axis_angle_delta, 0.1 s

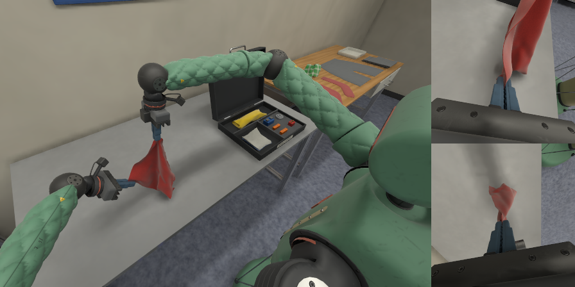R 662 232 311, 0 14 -99, -100 0 0, 2. L 673 369 134, 8 -76 -65, -100 -10 -1, 2. Base. Camera 144 409 772, 54 -48 -69, -64 -77 4

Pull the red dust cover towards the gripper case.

right position: 0.0 0.0 0.0; rotation: 0.01 -0.12 0.99 0.1; gripper: 0.1
left position: -0.2 1.9 1.9; rotation: 0.98 0.14 -0.16 6.2; gripper: 0.6
base: 0.0 0.0 0.0
